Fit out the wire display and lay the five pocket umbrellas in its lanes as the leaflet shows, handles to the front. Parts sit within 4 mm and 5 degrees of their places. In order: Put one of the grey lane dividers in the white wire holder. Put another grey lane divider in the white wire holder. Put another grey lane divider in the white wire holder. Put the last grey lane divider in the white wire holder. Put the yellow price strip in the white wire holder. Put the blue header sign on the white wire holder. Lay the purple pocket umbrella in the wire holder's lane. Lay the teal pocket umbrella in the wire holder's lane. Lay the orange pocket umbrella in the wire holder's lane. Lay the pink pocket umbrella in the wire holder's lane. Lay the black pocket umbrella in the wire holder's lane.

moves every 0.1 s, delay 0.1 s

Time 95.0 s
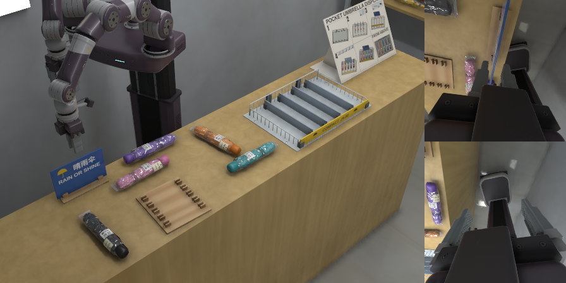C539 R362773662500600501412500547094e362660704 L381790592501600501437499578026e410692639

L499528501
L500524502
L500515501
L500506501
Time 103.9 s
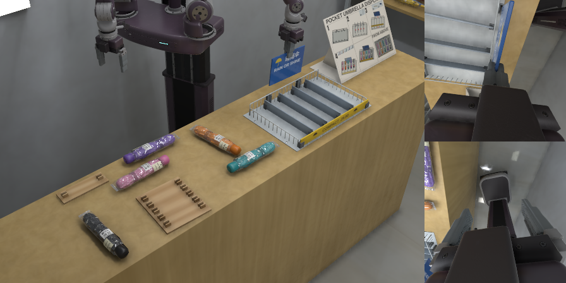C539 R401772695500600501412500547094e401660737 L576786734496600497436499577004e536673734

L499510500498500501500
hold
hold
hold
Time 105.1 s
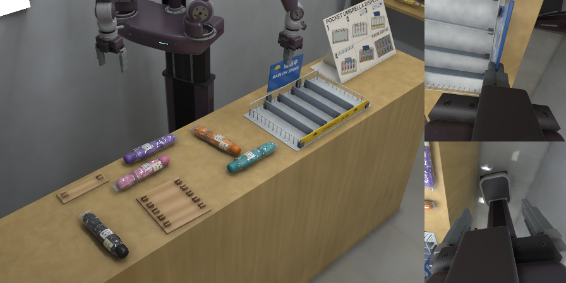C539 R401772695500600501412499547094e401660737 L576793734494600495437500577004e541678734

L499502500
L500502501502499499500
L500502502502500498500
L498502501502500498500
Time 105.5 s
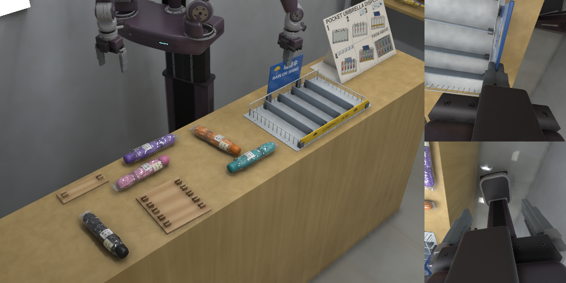C539 R401772695500600501412499547094e401660737 L576795734495600496436500577004e541679734

L497501500502500498500
L498501499
L498501499502500499500
L497502499
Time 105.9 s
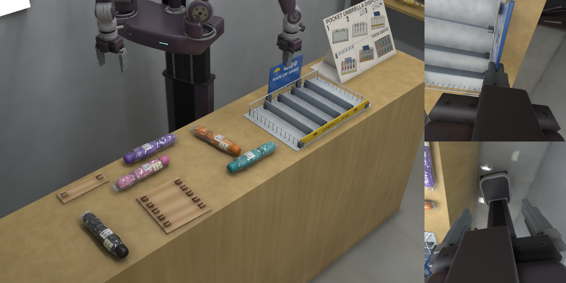C539 R401772695500600501412499547094e401660737 L575796734498600498436500577004e541679734

L496501500502500499500
L496502500
L497502499501500500500
L497503499
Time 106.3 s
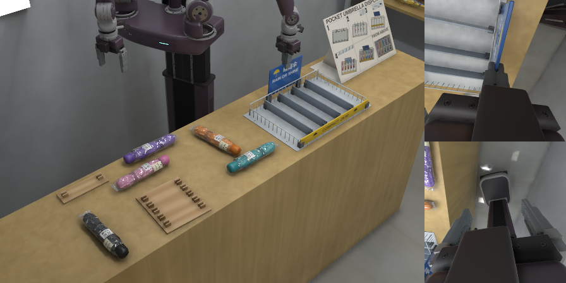C539 R401772695500600501412499547094e401660737 L575797733500600500436500577004e540679733

L498504500
L499505501
L499505501
L498504501
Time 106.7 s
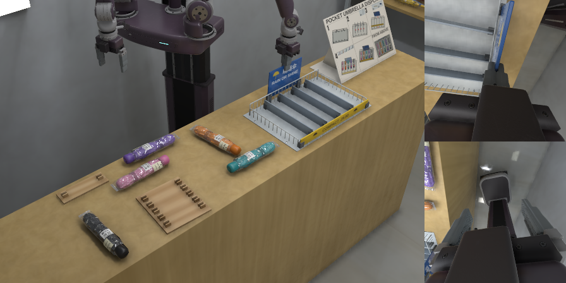C539 R401772695500600501412499547094e401660737 L575799733499600500436500577004e542681732

L498504500
L498504500
L498504501
L499504501
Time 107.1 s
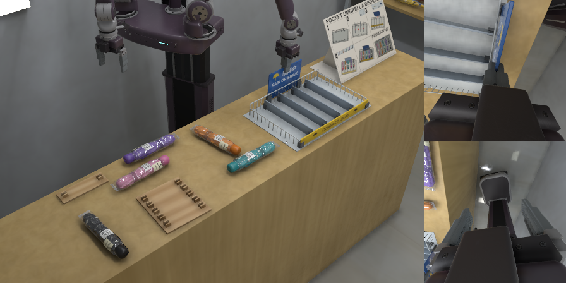C539 R401772695500600501412499547094e401660737 L574802733500600500436500577004e543682732

L499504501
L499504501
L498505501
L498505500
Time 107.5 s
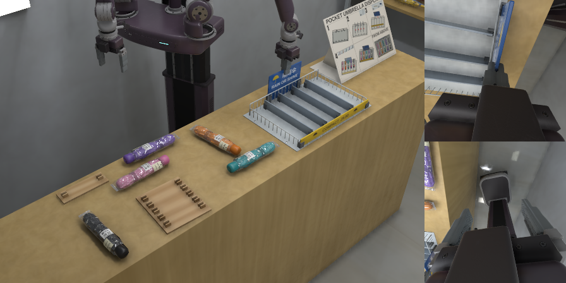C539 R401772695500600501412499547094e401660737 L575804733499600500436500577004e544684733

L498504500
hold
hold
hold
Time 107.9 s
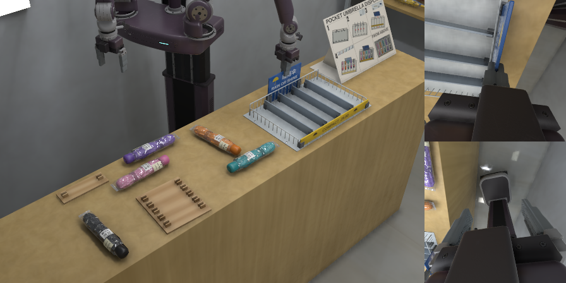C539 R401773695500600501412500547094e401660737 L574806733500600500436500577004e545686732

L499501501500501500512
L499500501
hold
hold
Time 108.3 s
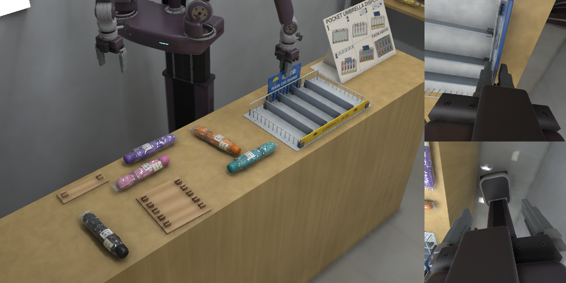C539 R401773695500600501412499547094e401660737 L575806733500600500437500577016e545686732

hold
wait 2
L499486500
L498472499
L494463493
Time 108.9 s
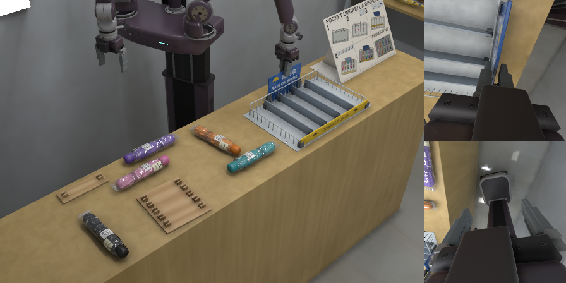C539 R401772695500600501412499547094e401660737 L574804733500600500437500577016e544684732

L489461484500500501540
L480471468500500501540
L473487454500500500540
L469496446500500500525
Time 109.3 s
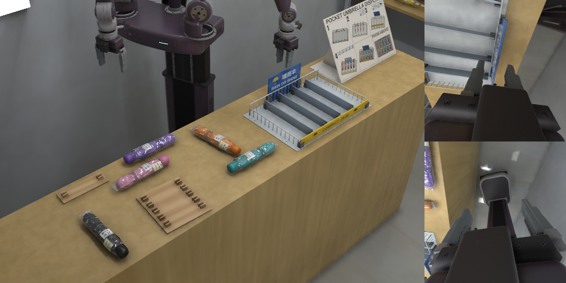C539 R401772696500600501412499547094e401660737 L570789726500600501437500577055e534673728

L467499443
L465501443
L464501443
L461501444
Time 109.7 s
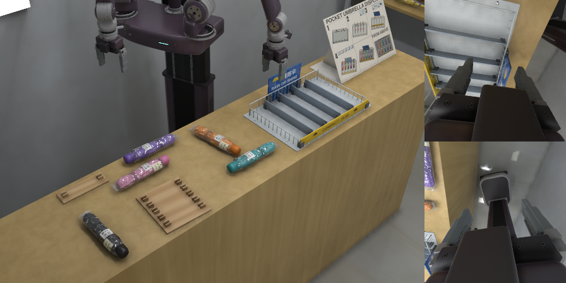C539 R401773695500600501412499547094e401660737 L556789702501600502436499577080e526670714

L459501447498501501500
L455501451
L451501454
L447501459
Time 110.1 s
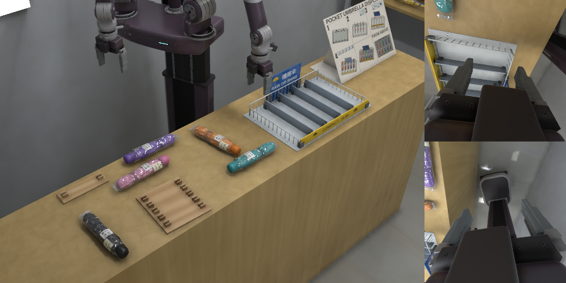C539 R401773695500600501412499547094e401660737 L539790680501600502437499578080e517670700

L444501463
L441500468
L438500472
L436501477
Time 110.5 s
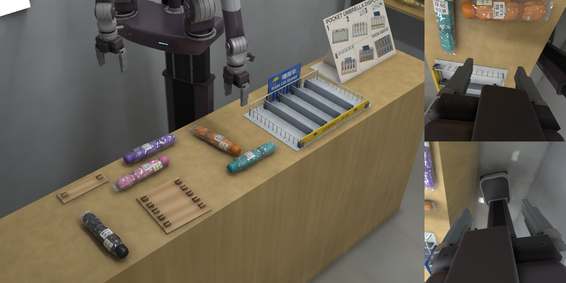C539 R401773695500600501412499547094e401660737 L516790664501600502437499578080e503670690

L435501481
L435501485499501501500
L433501488
L433501490
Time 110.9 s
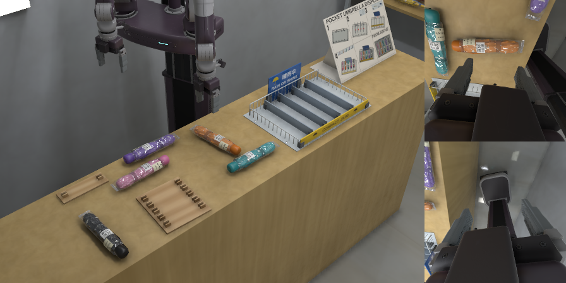C539 R401773695500600501412499547094e401660737 L489791655502600501437500578080e487671685

L434500491
L436500492
L442501493
L455501495
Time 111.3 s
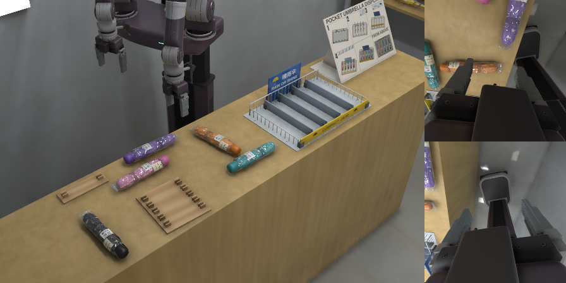C539 R401773695500600501412499547094e401660737 L461791651502600501438500578080e470674683

L470500497
L484499499
hold
hold
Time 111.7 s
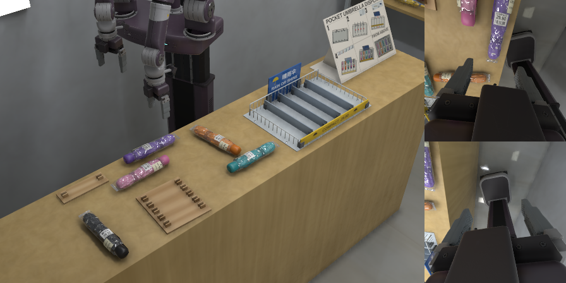C539 R401773695500600501412500547094e401660737 L447792649501600501438500578080e463676683

hold
hold
hold
L500500502
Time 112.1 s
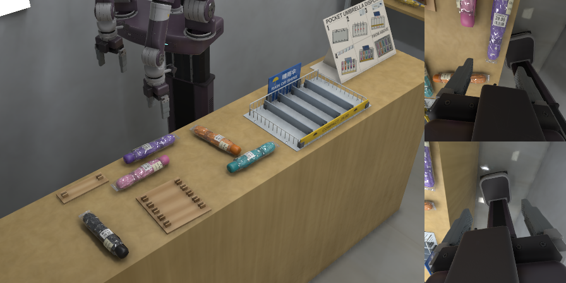C539 R401773695500600501412500547094e401660737 L447792649501600501438500578080e463676683

L501500502
L501499502
hold
hold
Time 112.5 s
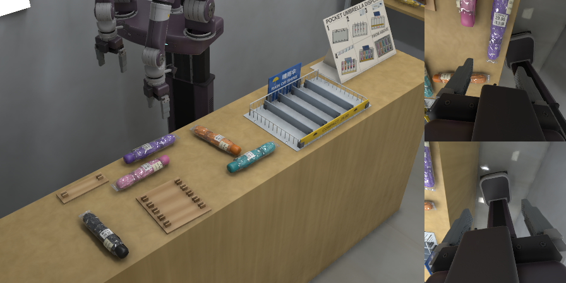C539 R401773695500600501412500547094e401660737 L447792649500600501438500578080e463676683

L496508498499500500492
L491518493
L487528489
L484535487
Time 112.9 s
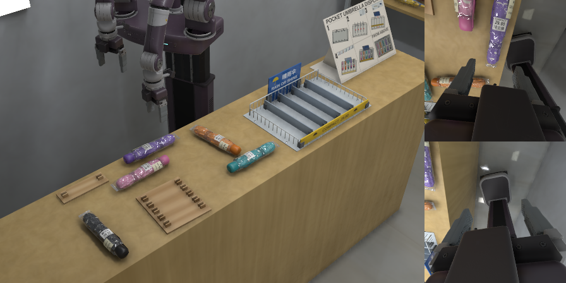C539 R401773695500600501412500547094e401660737 L445797647501600500438500578072e461679681

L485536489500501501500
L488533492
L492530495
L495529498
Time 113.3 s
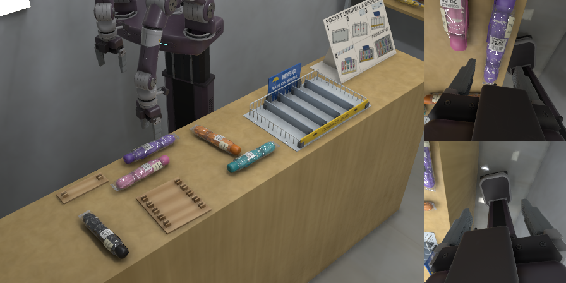C539 R401773695500600501412500547094e401660737 L439813642500600501438499579072e455693673

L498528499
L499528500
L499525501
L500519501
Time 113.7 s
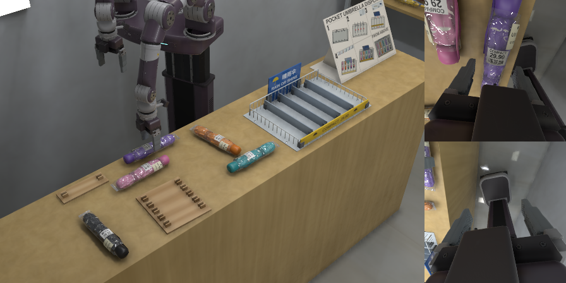C539 R401773695500600501412500547094e401660737 L438825642500600501438499579072e453705669

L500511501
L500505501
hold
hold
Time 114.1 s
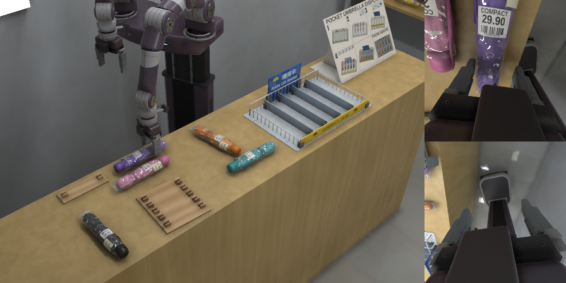C539 R401773695500600501412500547094e401660737 L438830641500600501438499579072e452710668

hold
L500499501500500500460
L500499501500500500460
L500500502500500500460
